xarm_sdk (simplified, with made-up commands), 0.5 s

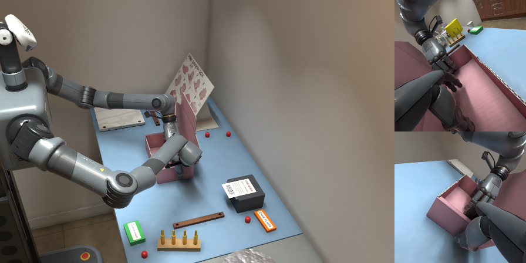R 581 -78 893, 1 -1 -100, 0 100 -1, 5, tips 17 39 122, 25 60 124, 6 61 124, -14 61 120. L 586 75 892, 0 0 -100, -7 100 0, 80, tips 17 1 124, 28 -95 125, 6 -95 124, -17 -95 121. Base. Camera 228 -1266 2059, 27 75 -60, 95 -31 4
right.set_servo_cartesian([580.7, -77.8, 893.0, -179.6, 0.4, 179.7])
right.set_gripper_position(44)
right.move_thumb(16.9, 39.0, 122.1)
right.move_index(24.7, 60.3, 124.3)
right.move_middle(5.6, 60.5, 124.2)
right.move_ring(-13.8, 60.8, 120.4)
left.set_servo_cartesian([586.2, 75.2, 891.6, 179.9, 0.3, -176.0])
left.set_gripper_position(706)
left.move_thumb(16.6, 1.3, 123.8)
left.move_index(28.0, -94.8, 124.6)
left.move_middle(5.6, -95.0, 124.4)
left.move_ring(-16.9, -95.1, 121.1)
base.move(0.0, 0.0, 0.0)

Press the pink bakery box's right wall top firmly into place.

right.set_servo_cartesian([580.0, -78.0, 954.6, -179.7, 0.5, 179.7])
right.set_gripper_position(136)
right.move_thumb(16.8, 33.5, 122.2)
right.move_index(24.9, 65.9, 124.5)
right.move_middle(5.6, 65.9, 124.4)
right.move_ring(-13.9, 65.2, 120.4)
left.set_servo_cartesian([587.5, 81.4, 869.9, 179.9, 0.2, -168.7])
left.set_gripper_position(705)
left.move_thumb(16.7, 0.9, 123.8)
left.move_index(27.6, -95.1, 124.5)
left.move_middle(5.6, -94.8, 124.3)
left.move_ring(-16.6, -94.8, 121.1)
base.move(-0.1, 0.0, 0.0)
